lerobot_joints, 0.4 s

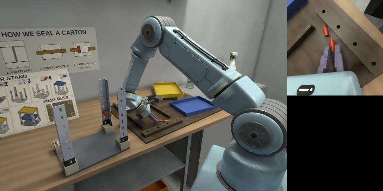R joints 12 54 1 100 -58 76 -40, 472 -183 37, -55 -42 -72, -59 81 -2, 12. Torso joints 578. Base. Camera 90 480 480, 52 -77 -38, -83 -56 -1
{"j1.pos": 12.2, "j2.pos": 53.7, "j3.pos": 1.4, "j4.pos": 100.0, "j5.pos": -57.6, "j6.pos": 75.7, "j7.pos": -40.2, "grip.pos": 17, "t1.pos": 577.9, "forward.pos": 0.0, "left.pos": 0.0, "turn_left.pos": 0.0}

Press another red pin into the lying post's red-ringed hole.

{"j1.pos": 14.4, "j2.pos": 51.8, "j3.pos": 1.2, "j4.pos": 97.5, "j5.pos": -54.9, "j6.pos": 67.9, "j7.pos": -30.5, "grip.pos": 0, "t1.pos": 577.8, "forward.pos": 0.0, "left.pos": 0.0, "turn_left.pos": 0.0}
